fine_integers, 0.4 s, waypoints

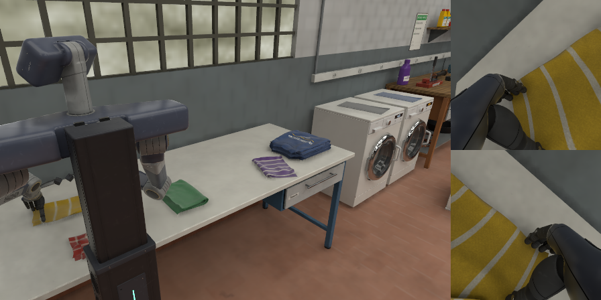R 568 -96 816, -2 0 -100, 100 -5 -2, 88, tips 15 -4 124, 21 98 125, 4 99 125, -13 99 122, -28 98 105. L 572 120 817, -2 0 -100, -100 5 2, 96, tips 15 10 124, 21 -101 125, 4 -107 125, -12 -102 122, -28 -101 104. Base. Camera -818 187 1611, 72 -57 -40, -62 -79 0
56781,-9629,81643,-22731,-21534,205,8804,1485,-449,12442,2134,9799,12547,389,9912,12519,-1288,9884,12205,-2775,9824,10530,57245,12016,81658,21531,-22693,-259,9600,1508,1034,12354,2141,-10123,12546,416,-10694,12459,-1242,-10179,12176,-2766,-10064,10432,0,0,0

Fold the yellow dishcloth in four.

56292,-9554,81686,-22728,-21537,219,9600,1485,-1249,12342,2139,10559,12413,384,10725,12530,-1288,10684,12205,-2785,10455,10228,56745,12014,81658,21516,-22679,-286,9600,1508,1234,12354,2141,-10623,12446,413,-11188,12431,-1242,-10679,12176,-2766,-10464,10232,2,-3,0
